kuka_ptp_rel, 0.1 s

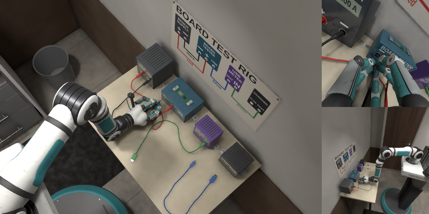R joints -28 80 97 21 -67 107, 660 227 45, 93 13 -34, 2 -96 -29, 7, tips 0 -13 145, 14 -5 144, 7 8 144, -6 9 143, -9 -3 144. Torso joints 842. Base. Camera 385 -274 1369, 20 33 -92, 85 -53 -1

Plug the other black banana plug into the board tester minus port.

PTP_REL {A1 0.05, A2 0.62, A3 -0.71, A4 -0.01, A5 -0.51, A6 -0.13}
GRIP(0.0)
